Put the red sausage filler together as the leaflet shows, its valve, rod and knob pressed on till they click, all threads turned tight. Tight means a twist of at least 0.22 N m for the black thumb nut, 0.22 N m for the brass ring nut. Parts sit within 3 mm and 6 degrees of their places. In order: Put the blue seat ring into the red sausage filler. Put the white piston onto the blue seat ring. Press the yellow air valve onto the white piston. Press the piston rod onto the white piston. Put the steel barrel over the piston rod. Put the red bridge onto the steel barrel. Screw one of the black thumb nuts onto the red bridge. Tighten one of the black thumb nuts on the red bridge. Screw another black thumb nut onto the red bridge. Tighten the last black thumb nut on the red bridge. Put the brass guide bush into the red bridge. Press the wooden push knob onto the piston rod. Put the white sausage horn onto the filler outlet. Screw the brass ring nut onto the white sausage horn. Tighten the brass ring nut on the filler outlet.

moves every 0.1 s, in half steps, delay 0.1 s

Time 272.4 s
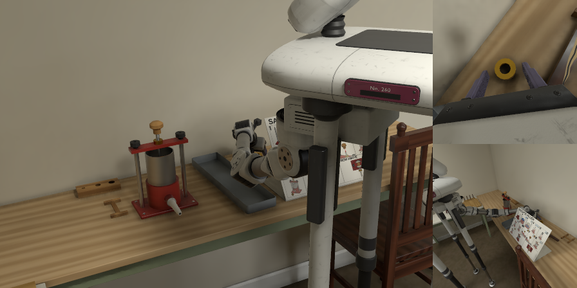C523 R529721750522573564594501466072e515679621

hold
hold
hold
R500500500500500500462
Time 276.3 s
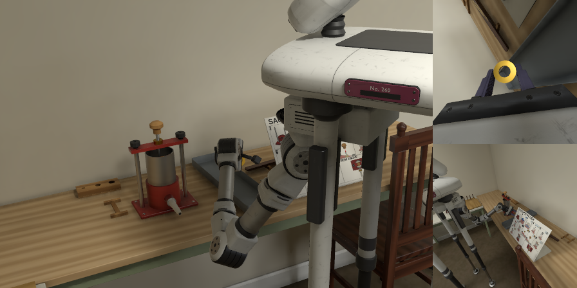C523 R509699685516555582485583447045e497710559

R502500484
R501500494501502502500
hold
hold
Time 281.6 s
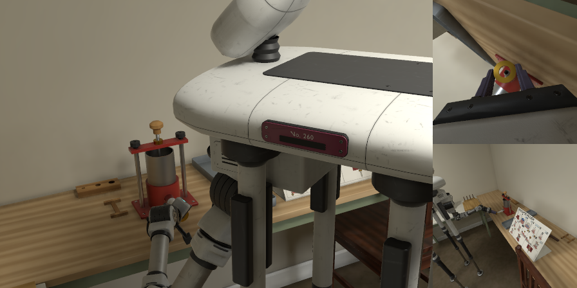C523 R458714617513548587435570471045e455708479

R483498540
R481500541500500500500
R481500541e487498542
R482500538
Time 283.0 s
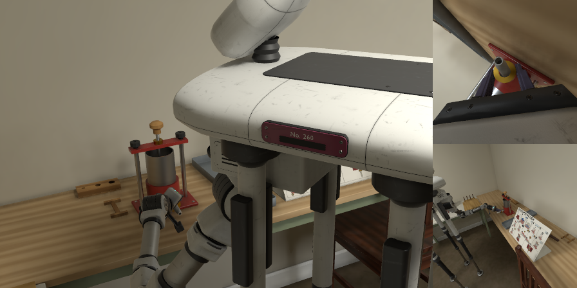C523 R451714634513547587435571472045e449706495

R498500508
R497500509
R494500509
R494500509
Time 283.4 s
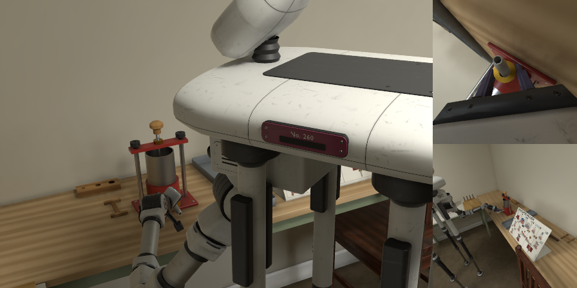C523 R451714636513547587435571472045e448706496

R497500509
R497500509
R495500508
R497498509
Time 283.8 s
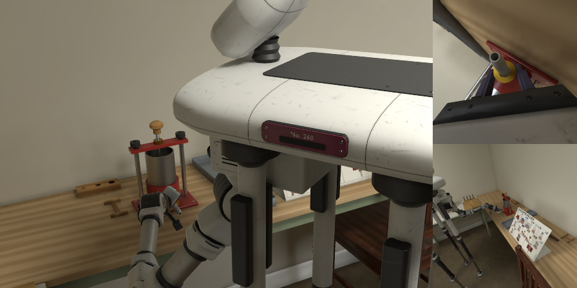C523 R450714638513547587435571472045e447705498

R495500510
R500500500
hold
hold
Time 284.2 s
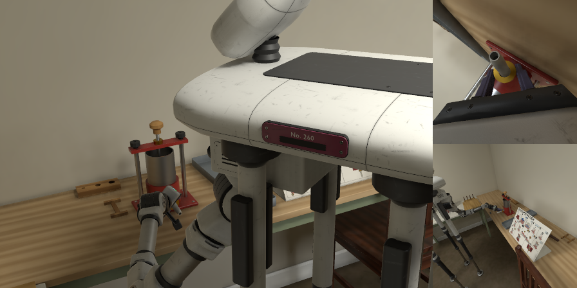C523 R450714638514547587435571472045e446704498

hold
hold
hold
R501500502489500524500
R500500500479500549500
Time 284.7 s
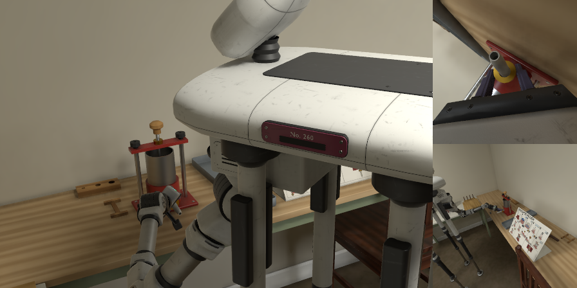C523 R450714638514547587435571472045e446704498

R500502500468500573500
R498502501463500583500e458450568
R498498501467500574500
R498498501475500557500
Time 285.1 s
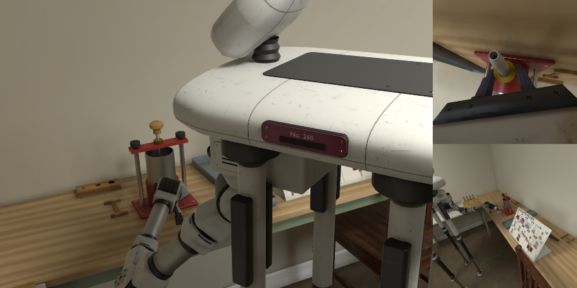C523 R449714638492562578414536463045e439697507

R501498502480500546500e467446557
R501498502480500544500e448404567
R501498502476500551500e442362592
R500498500472500561500e463346616
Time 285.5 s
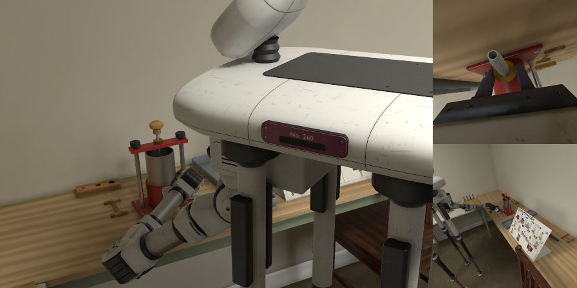C523 R449713638463566565409488460045e431684519

R500496500471500566500e496368624
R500496500472500563500e524394618
R501494502473500558500e541408612
R501494502484500539500e534436575
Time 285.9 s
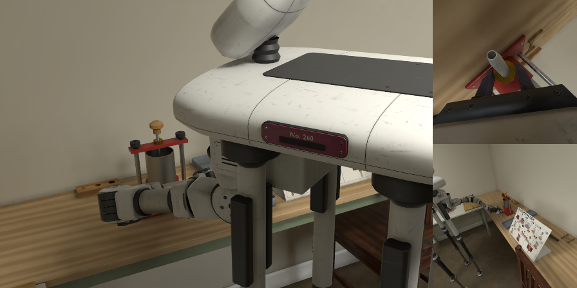C523 R449713638435555553425443467045e429658543

R501494502494500516500
hold
hold
R500498500
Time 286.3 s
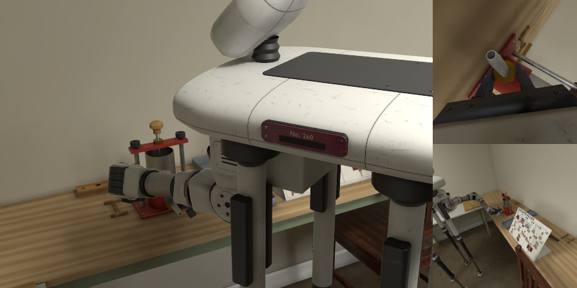C523 R449713638426547548436429471045e433650552

hold
hold
hold
R500500500
hold
hold
hold
hold
R500500500500500500515
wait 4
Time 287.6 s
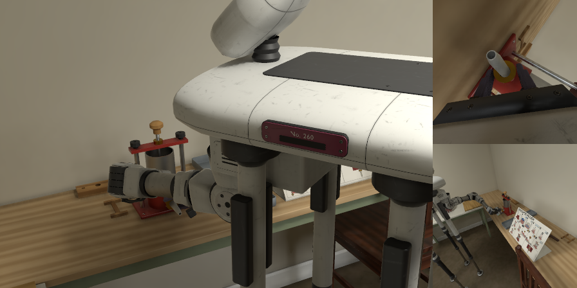C523 R449713638426547549436429471056e433650552

hold
R500500500504498488500e494488494
R499500503512496464500e482462483
R499502506521494437500e460460449
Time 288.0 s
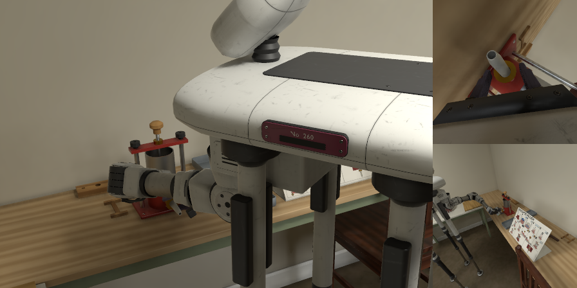C523 R449713638428549549434431471060e433649551

R502504503525494413500
R504506502525494398500
R504504502524498394500
R507502503524502394500e469572367
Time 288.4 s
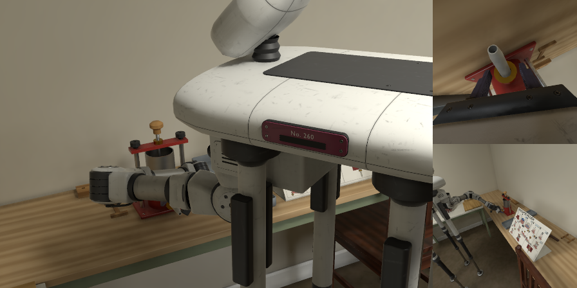C523 R449714639460573556410481460060e423647535

R508500502527506394500e489588379
R508498505528506399500e514616396
R506494506529508408500e543644422
R506494506529510415500e566652451
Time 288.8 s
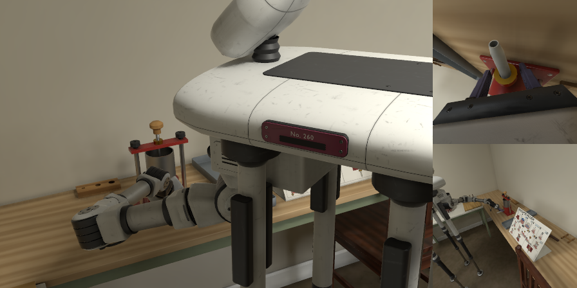C523 R451714639516571569422552465060e420664511

R504494502526510426500e579638478
R503494501522510438473
R504498500516506461500
R503500501506504484500
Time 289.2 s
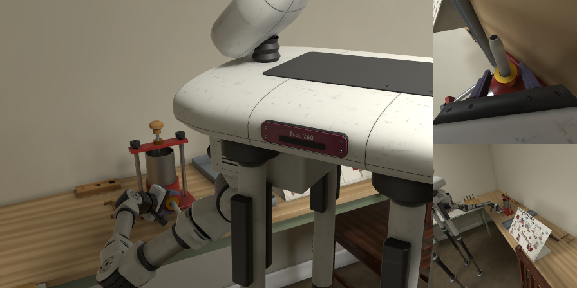C523 R451713639551540576459589482060e434691505

hold
hold
hold
R500498500498500504500
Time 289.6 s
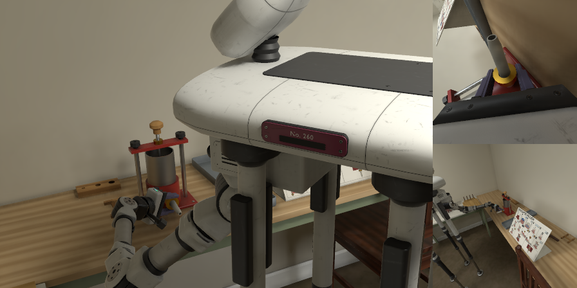C523 R451714639555534576465592485045e436694506

R500500500489500524500
R500502500478500547500
R499504498467500571500
R497506499460500585500e428344558
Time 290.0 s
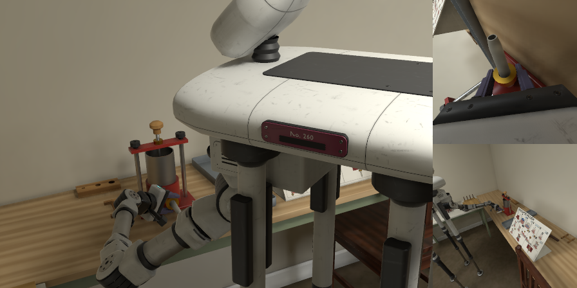C523 R451714639548548573449583478045e430686506

R496506498458502594500
R495504496456502595500
R493502497456500595500e514386633
R493500497456500595500
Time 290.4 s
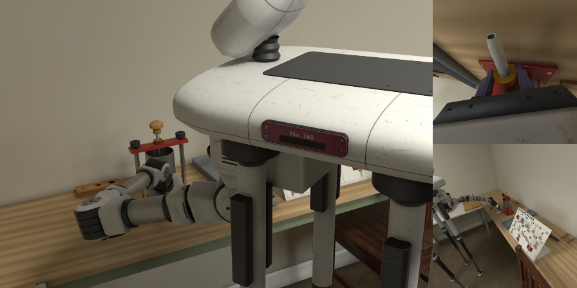C523 R450715639502584554412527461045e420654523

R494498499456500595500
R494496499457500596500
R494494499457500596500e610474641
R496492498458500594500
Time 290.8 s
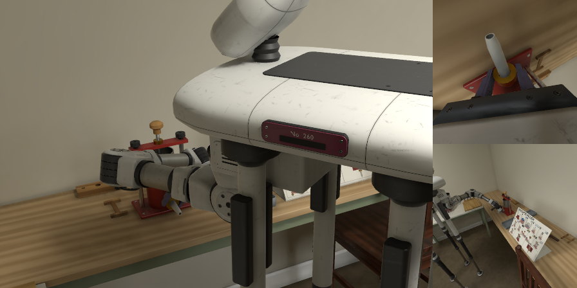C523 R449715639444578528419454463045e433638553

R497492499462500581500
R500492500470500564500
R503494501483500537500
hold
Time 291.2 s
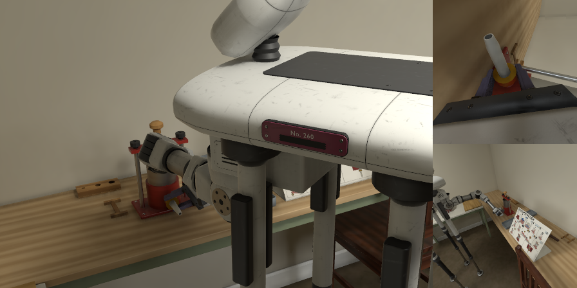C523 R448714638411543513455413479045e454640574

R503496501
hold
R500500500
hold
hold
hold
R500500500
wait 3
R500500500500500500515
hold
hold
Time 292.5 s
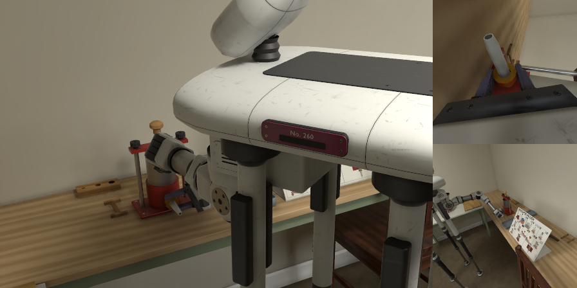C523 R448713638407534511465408483045e457640575

hold
hold
R502502499506500487500
R503502501515500464500
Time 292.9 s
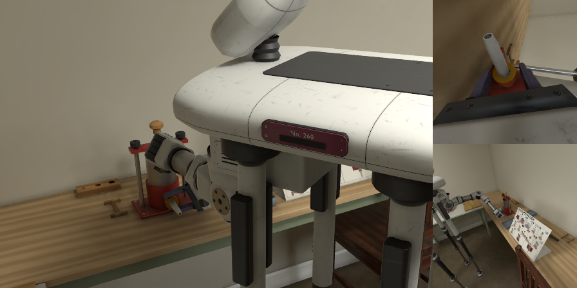C523 R448713638407534511465408483060e457640575

R504504502527500438500
R504506502536500415500e387482402
R507506503541500405500
R507506503543500401500
